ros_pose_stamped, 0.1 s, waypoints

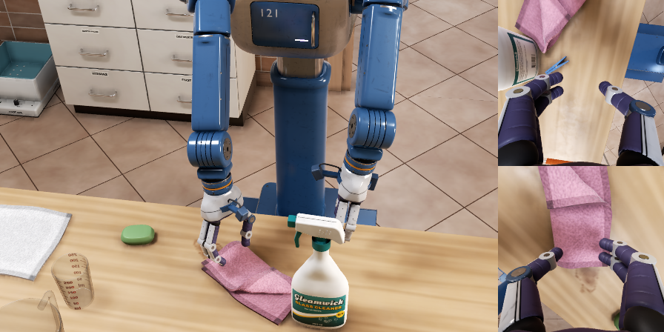R 650 -42 47, 18 16 -97, 78 -62 5, 54, tips 0 -36 145, 12 35 147, -12 35 146. L 611 173 116, 7 -20 -98, -100 -8 -6, 53, tips 0 36 145, 12 -35 147, -12 -35 146. Camera 1586 227 1113, -73 -17 -66, -19 98 -5
right_pose: {position: {x: 0.6504, y: -0.0417, z: 0.0467}, orientation: {x: -0.893, y: -0.434, z: -0.116, w: 0.030}}
right_gripper: {position: 0.0540}
right_thumb: {thumb_x: 0.0000, thumb_y: -0.0363, thumb_z: 0.1452}
right_index: {index_x: 0.0115, index_y: 0.0348, index_z: 0.1466}
right_middle: {middle_x: -0.0115, middle_y: 0.0347, middle_z: 0.1464}
left_pose: {position: {x: 0.6111, y: 0.1734, z: 0.1160}, orientation: {x: 0.728, y: -0.677, z: 0.095, w: 0.050}}
left_gripper: {position: 0.0535}
left_thumb: {thumb_x: 0.0000, thumb_y: 0.0360, thumb_z: 0.1453}
left_index: {index_x: 0.0115, index_y: -0.0345, index_z: 0.1465}
left_middle: {middle_x: -0.0115, middle_y: -0.0347, middle_z: 0.1465}

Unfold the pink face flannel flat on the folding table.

right_pose: {position: {x: 0.6504, y: -0.0412, z: 0.0237}, orientation: {x: -0.894, y: -0.434, z: -0.111, w: 0.019}}
right_gripper: {position: 0.0551}
right_thumb: {thumb_x: 0.0000, thumb_y: -0.0363, thumb_z: 0.1449}
right_index: {index_x: 0.0115, index_y: 0.0347, index_z: 0.1467}
right_middle: {middle_x: -0.0115, middle_y: 0.0345, middle_z: 0.1464}
left_pose: {position: {x: 0.6109, y: 0.1732, z: 0.1156}, orientation: {x: 0.724, y: -0.681, z: 0.095, w: 0.049}}
left_gripper: {position: 0.0541}
left_thumb: {thumb_x: 0.0000, thumb_y: 0.0365, thumb_z: 0.1453}
left_index: {index_x: 0.0115, index_y: -0.0349, index_z: 0.1466}
left_middle: {middle_x: -0.0115, middle_y: -0.0351, middle_z: 0.1465}
